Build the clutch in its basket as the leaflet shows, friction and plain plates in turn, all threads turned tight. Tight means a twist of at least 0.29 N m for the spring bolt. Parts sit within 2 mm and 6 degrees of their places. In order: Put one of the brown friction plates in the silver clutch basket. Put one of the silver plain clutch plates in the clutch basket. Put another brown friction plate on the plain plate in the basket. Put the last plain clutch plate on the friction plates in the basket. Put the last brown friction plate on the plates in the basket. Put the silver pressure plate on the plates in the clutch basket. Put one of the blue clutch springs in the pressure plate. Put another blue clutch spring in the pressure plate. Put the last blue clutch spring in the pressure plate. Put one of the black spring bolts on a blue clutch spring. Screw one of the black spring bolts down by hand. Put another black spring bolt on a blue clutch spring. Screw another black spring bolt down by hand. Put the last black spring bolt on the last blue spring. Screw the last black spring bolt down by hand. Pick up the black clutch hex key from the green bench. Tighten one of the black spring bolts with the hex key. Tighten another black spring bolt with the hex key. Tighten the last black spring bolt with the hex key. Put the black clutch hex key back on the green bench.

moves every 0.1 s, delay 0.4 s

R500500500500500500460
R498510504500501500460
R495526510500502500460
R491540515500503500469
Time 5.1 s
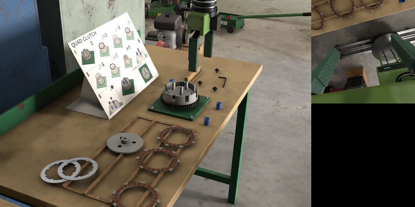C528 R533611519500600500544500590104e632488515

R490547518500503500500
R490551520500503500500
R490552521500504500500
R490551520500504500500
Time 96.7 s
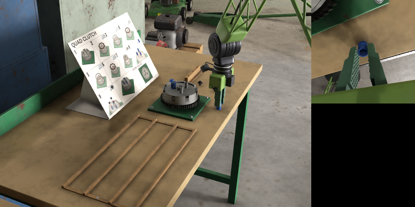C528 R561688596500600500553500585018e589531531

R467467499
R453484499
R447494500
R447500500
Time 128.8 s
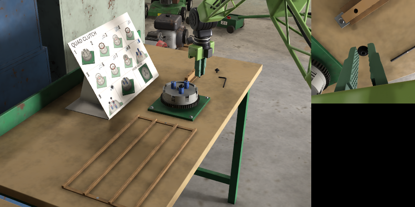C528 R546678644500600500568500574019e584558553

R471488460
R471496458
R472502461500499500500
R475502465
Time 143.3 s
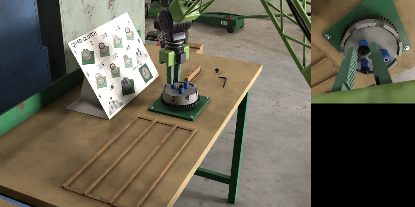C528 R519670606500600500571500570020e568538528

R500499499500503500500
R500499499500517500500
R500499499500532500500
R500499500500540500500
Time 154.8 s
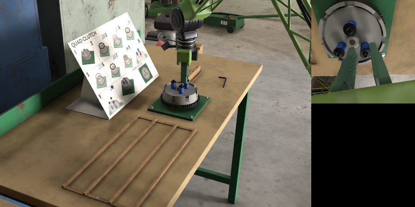C528 R531669607500600501516499599025e576534527

R481500497501488500500
R493501493500489500500
R509500495500489500500
R521500501500488500500
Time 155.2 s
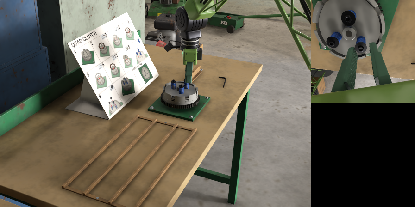C528 R530669608500600500498500600025e575535528

R520500505500488500500
R507500508500489500500
R490500503500489500500
R480501496500488500500
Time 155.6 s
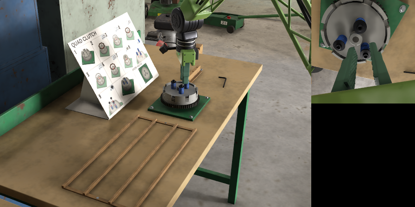C528 R530669607500600500483500599025e574534527

R483501491500488500500
R495501491500488500500
R511500498500489500500
R519500508500489500500
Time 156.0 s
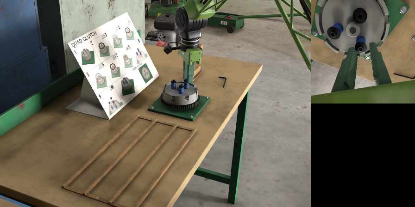C528 R530669608500600500464500593025e575535528

R516500512500489500500
R504500510500488500500
R490501500500488499500
R482501489500489499500
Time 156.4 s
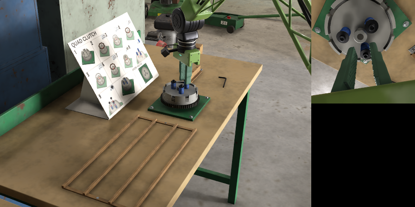C528 R530669606500600500450500587025e575534527

R486501486500489500500
R498500489500488501500
R511500502500488501500
R516500514500489500500
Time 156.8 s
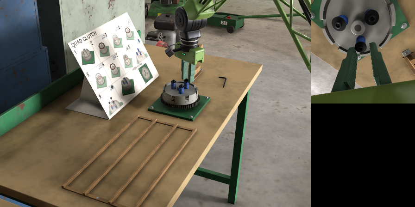C528 R530669607500600500434500575025e575535528

R511501517500489499500
R500501511500489500500
R490500496500488500500
R487500483500488500500
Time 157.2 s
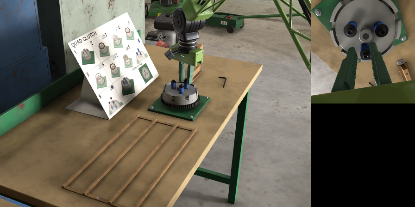C528 R531669607499600500422499563024e576534528

R492500481500489500500
R503500490500489500500
R510500506500488500500
R510500520500488500500
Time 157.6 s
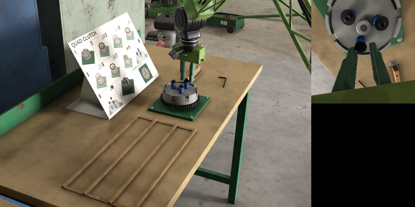C528 R531669608500600500413500550025e576535529

R504500520500489500500
R496500510500489500500
R492500493501488500500
R493501479501488500500
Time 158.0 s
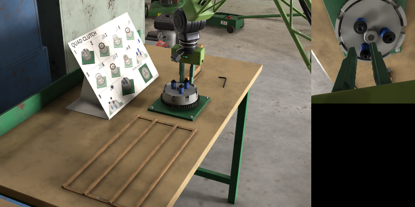C528 R531669608500600500405500532024e576535528

R499500479500489500500
R506500491500489500500
R507500509500488500500
R503500522500488500500
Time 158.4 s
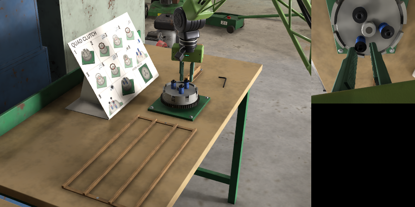C528 R530669607499600500401499515025e575534528

R497501521500489500500
R493501508500489500500
R495500490501488499500
R500500478501489499500
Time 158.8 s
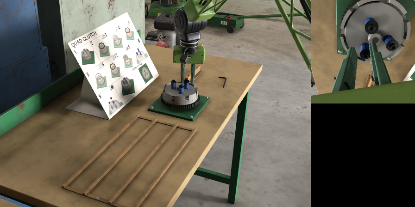C528 R531669608499600500400499497024e576535528

R503500484500493500500
R502500502
R500500509
R500500505
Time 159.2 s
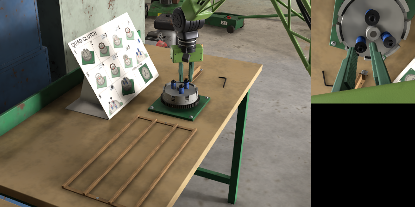C528 R530670606500600501402500481025e575534527

hold
hold
R504500494
R506500491
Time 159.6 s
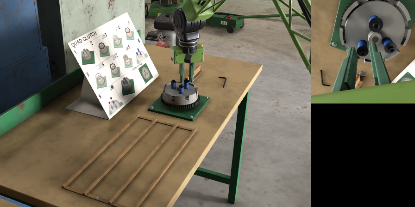C528 R531669607500600500402500478024e575535528

R502499504
R496500519
R493500517
R492501504
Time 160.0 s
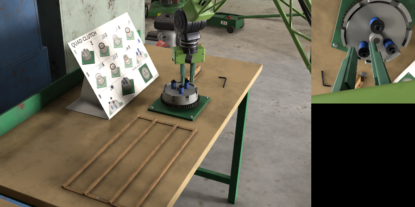C528 R532670606500600500402500479024e575534528

R497500487
R503500477
R507500481
R508500496
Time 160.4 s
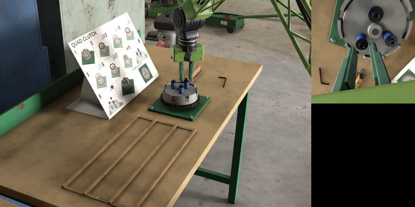C528 R530670610500600500402500479024e575537530

R503500514
R497500523
R492501518
R492500503
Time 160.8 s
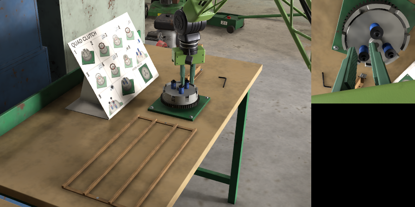C528 R531670604500600500402500478024e575533526

R496499486
R504500477
R507500481
R508500496
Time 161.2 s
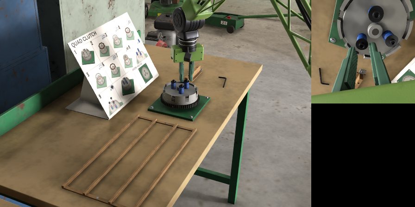C528 R530670611500600500402500479024e575537530

R503500514
R497500523
R492500518
R492500504
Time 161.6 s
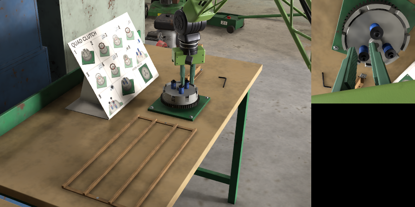C528 R532670604500600500402500478024e576533526

R496500486
R503500477
R507500481
R508500495
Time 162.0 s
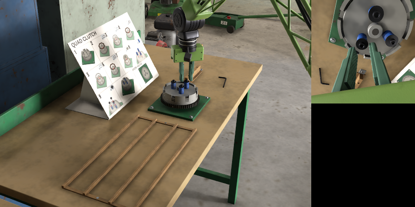C528 R530670610500600500402500479024e574537530

R503500513
R497500523
R492501519
R492500504
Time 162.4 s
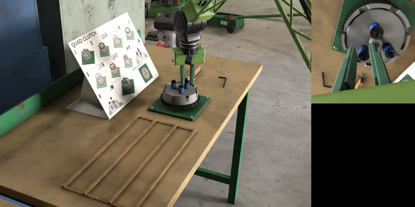C528 R531670604500600500402500478024e575533526

R497500487
R503500478
R503499486
R502500503500500500475
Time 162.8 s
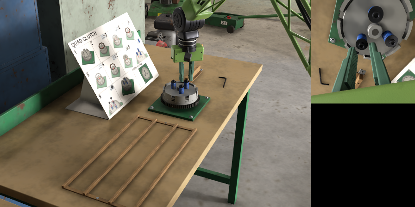C528 R530670611500600499402500479024e575537530

R500501508
hold
R499500502
hold
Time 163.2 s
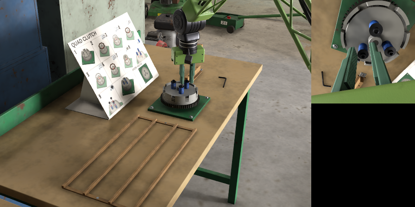C528 R531670606500600501402500478024e575534527

hold
R499500502500503501500
R499500502500517501500
R499500502500532500500
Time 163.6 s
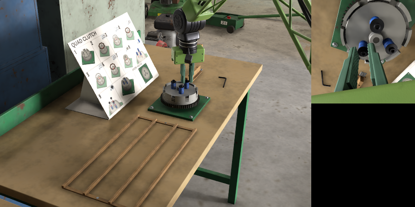C528 R531670607500600500402500478019e575535528

R499500502501540500500
R499500502501542500500
R500500501500543500500
R500500501500543500500
R500500501500543500500
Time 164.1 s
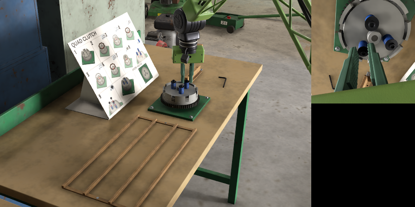C528 R531670607500600499400500509019e575535528

R501500501500543500500
R501500501500542500500
R501500501500542500500
R501500500500543499500
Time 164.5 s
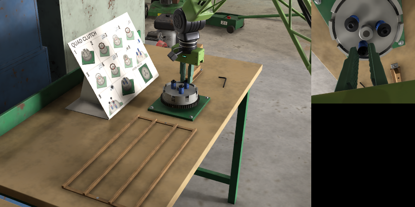C528 R530670607500600500424500565019e575535528

R501500500500543499500
R500500500500542500500
R500500500500542500500
R500500500500542500500
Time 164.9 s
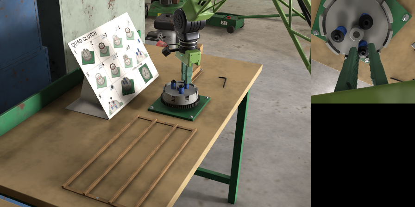C528 R530670607499600500468500595019e575535528

R500500500500542500500
R500500499500542500500
R500500500500541500500
R500500500500529500500
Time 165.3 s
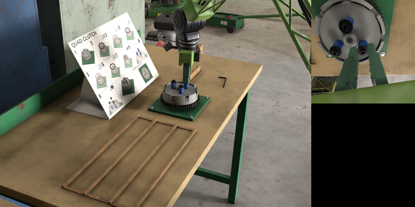C528 R531670607500600500536500593019e575535528

R500500500500513500510
R500500499500503500509
hold
R500500500
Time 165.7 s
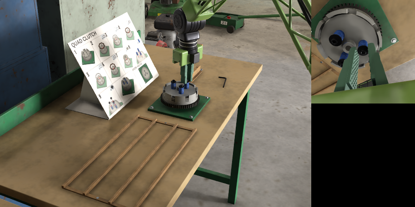C528 R531670607500600500582500558019e575535528

hold
hold
R500487500500502500532
R502476502500504500500
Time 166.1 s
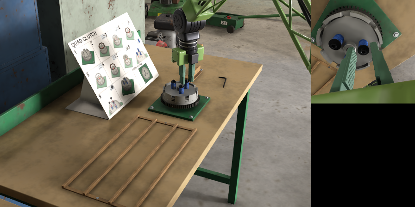C528 R531670607500600500585500553028e575535528

R513478512500509500500
R524490524500514500500
R532498530499517500500
R533501530500518500500
R533507530500517500500
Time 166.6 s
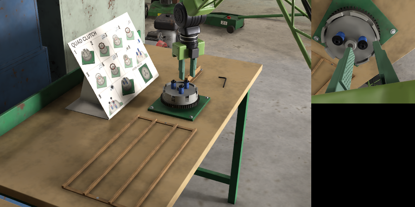C528 R533663609500600500588500547050e578532527

R532513530500517500500
R532516530500517500500
R530518528501517500500
R530519528501517500500
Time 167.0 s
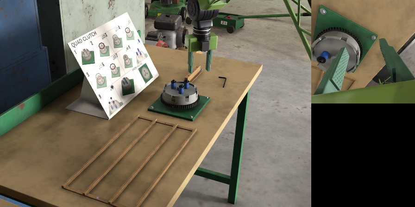C528 R547663622500600500597500523060e585536534

R530519528500517500500
R528517526500516500500
R525515523500514500500
R519511518501511500500
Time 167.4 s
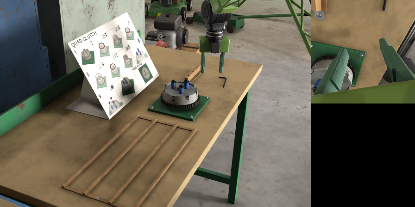C528 R558670632500600500600500501060e590541541

R513509512501508500500
R506504506
hold
hold
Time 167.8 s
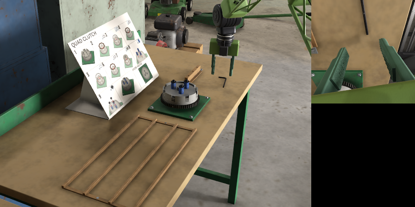C528 R570677643499600499598500479060e597548550

hold
R500511500500500500460
R500523500500500500460
R500528500499500499460
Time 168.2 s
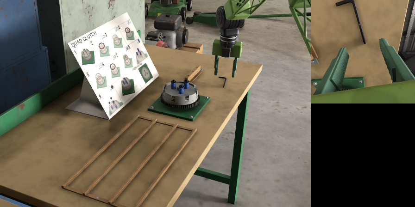C528 R572678645499600500596501474060e599551552

R501523499500500500462
R500518499
R500514500500500500500
R500509500
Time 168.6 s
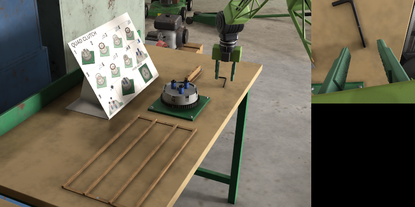C528 R573686645500600500596500474039e598555555

R500505500
R500502500
R500503500
R500502500500500500486
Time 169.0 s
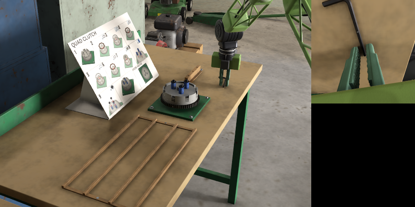C528 R572692645500600500596500474014e597558557

hold
hold
hold
hold
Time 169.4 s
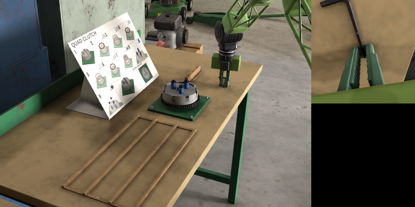C528 R573693645500600500596500474014e597558558

hold
hold
hold
R500490501504496501500
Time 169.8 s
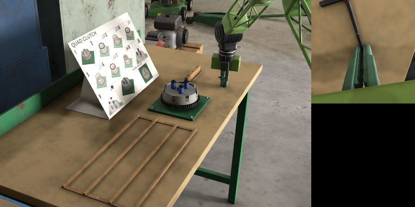C528 R572693645500600500596500474004e597558558

R500480503509491502500
R499473504514486503500
R498476506517482502500
R498476506519480501500
R498475505520480500500
R499475505520480499500
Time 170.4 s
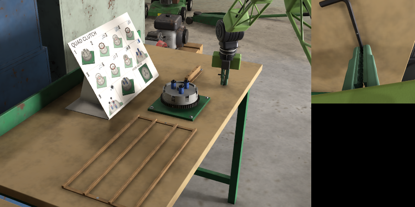C528 R572688646498600508598504483004e599551553

R498474505520481497500
R497474504520482496500
R495475502520482495500
R494476500521482494500
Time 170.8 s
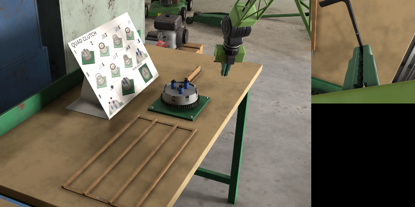C528 R572678648491594534599505513004e601539543

R492477497521482493500
R491479495520483491500
R490481493519483490500
R488484493518482490500
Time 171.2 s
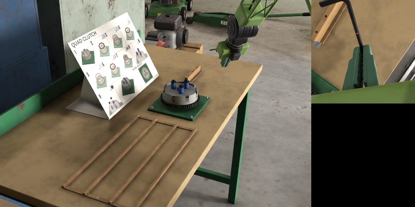C528 R570667650484581556591490540004e602531536

R488486491517482489500
R487490490517482489500
R486490490518482489500
R485491489519482489500
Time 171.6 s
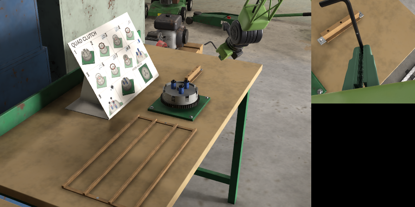C528 R567659648478567571578468554004e602528532

R485492488519482490500
R484492487519482490500
R484492487520483491500
R483492486521483491500
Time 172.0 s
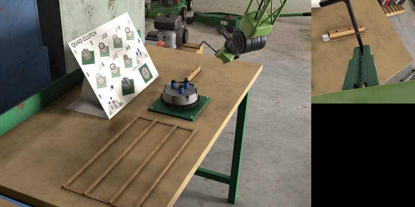C528 R561653644468552579555442560004e601526530

R484492486521484492500
R484491485522485493500
R483490484523485494500
R483492484523485495500
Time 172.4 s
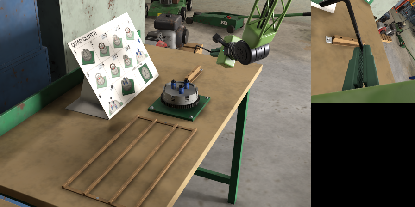C528 R554650638454535582528419551004e601528531

R484496483523486496500
R486506485519488498500
R488517488513491499500
R493523494506495499500
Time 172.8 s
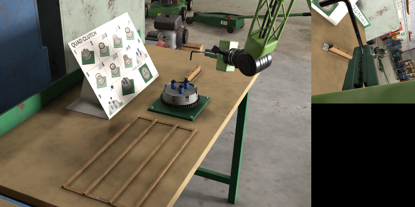C528 R546645631437513577507403522004e600533537

R498523498501498499500
R500514500
R500506501499500500500
hold
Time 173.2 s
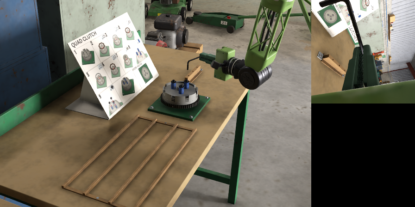C528 R540649625426499568501400499004e598542545

hold
R500500500
hold
hold
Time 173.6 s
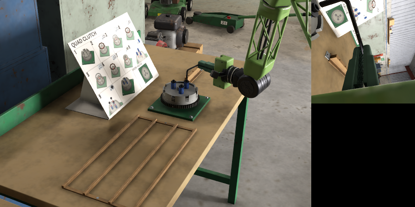C528 R540654625426499567500400499004e598545547

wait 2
R500501500
R500502501501500500500
R500503501
R500503500501500500500
R500503500
R500503500
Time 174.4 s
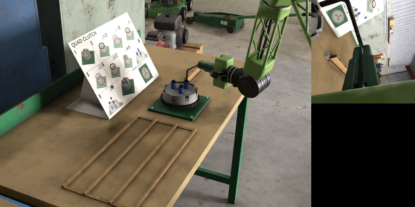C528 R540654625426499567500400499004e598545548

R500503500
R500503500
hold
R500501500
